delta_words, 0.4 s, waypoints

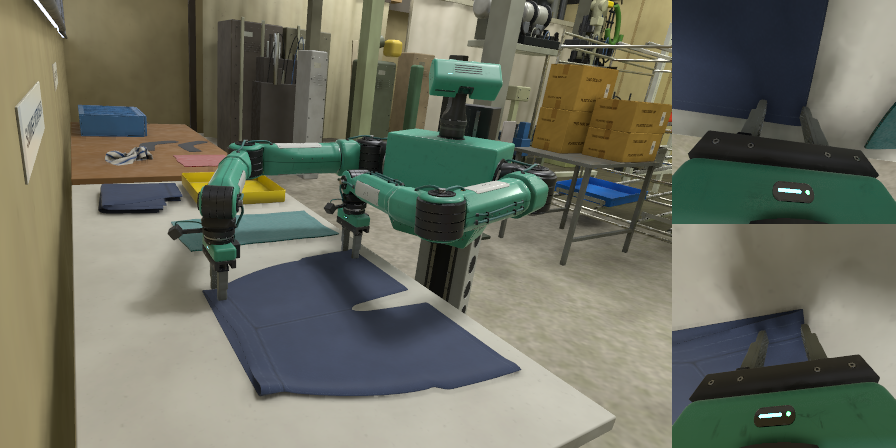R -227 496 928, 0 100 0, -48 0 87, 49. L 86 499 1235, 1 100 0, -48 0 88, 50. Base. Camera 513, 3 32 95, 100 -9 0

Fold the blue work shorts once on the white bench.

R down 2 near 1 L down 3 near 1 tipaway 0 close 1 B500500500
